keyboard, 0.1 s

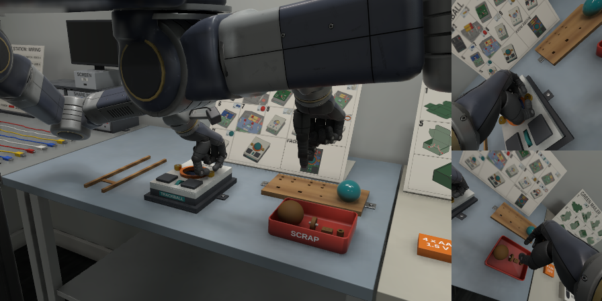R 153 228 645, 0 100 0, 48 0 88, 12, tips 15 28 124, 15 66 126, 6 44 74, -10 40 66, -21 39 59. L -36 331 811, 1 100 -1, -61 0 -79, 7, tips 17 -31 106, 18 -63 108, 6 -43 74, -10 -40 66, -21 -39 60. Base. Camera 382, 0 32 95, 100 0 0

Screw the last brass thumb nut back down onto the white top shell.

R> x1 L> a1 s1 q7 x4 thumb 0 2 1
